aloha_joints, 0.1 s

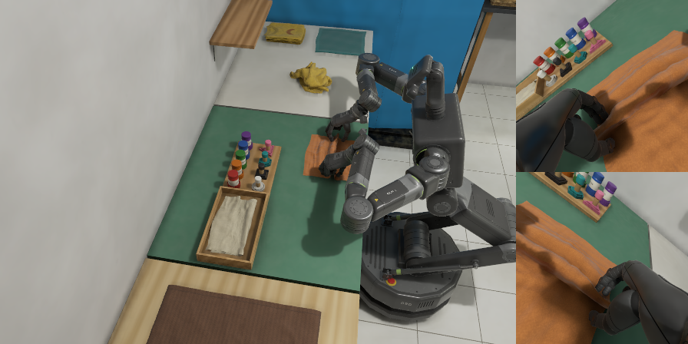R joints 101 45 -83 142 54 -95 95, 416 -108 18, 1 7 -100, 100 1 2, 32, tips 15 23 124, 24 69 126, 6 70 125, -10 40 66, -22 39 60. L joints 98 45 -80 142 54 -94 92, 417 108 17, 1 -7 -100, -100 4 -1, 31, tips 15 -24 125, 23 -70 126, 6 -70 126, -9 -40 66, -22 -39 60. Torso joints 134. Base. Camera 429 1433 1327, 15 -69 -71, -98 -21 -1
[1.713, 0.790, -1.404, 2.474, 0.937, -1.644, 1.598, 0.33, 0.015, -0.024, 0.125, 0.023, -0.070, 0.126, 0.006, -0.070, 0.126, -0.009, -0.040, 0.066, -0.022, -0.039, 0.060, 1.755, 0.779, -1.450, 2.480, 0.939, -1.654, 1.658, 0.33, 0.015, 0.023, 0.124, 0.024, 0.069, 0.126, 0.006, 0.070, 0.125, -0.010, 0.040, 0.066, -0.022, 0.039, 0.060, 0.134, 0.000, 0.000, 0.000]

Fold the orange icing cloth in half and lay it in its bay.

[1.712, 0.790, -1.404, 2.473, 0.936, -1.645, 1.598, 0.23, 0.015, -0.029, 0.125, 0.023, -0.065, 0.126, 0.006, -0.064, 0.126, -0.009, -0.040, 0.067, -0.021, -0.039, 0.060, 1.755, 0.779, -1.450, 2.480, 0.938, -1.653, 1.658, 0.24, 0.015, 0.027, 0.124, 0.024, 0.063, 0.126, 0.006, 0.065, 0.125, -0.010, 0.040, 0.066, -0.021, 0.039, 0.060, 0.134, 0.000, 0.000, 0.000]
